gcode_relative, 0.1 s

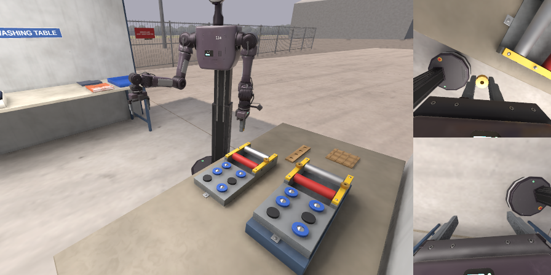R 489 -393 166, 0 0 -100, -93 38 0, 110. L 421 289 116, 0 0 -100, 100 -7 0, 27. Base. Camera 1457 474 619, -81 -33 -48, -37 93 0

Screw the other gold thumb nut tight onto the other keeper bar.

T2 G91 G1 X22.5 Y2.4 Z-1.3 A0.0 B0.0 C0.0 S15.2
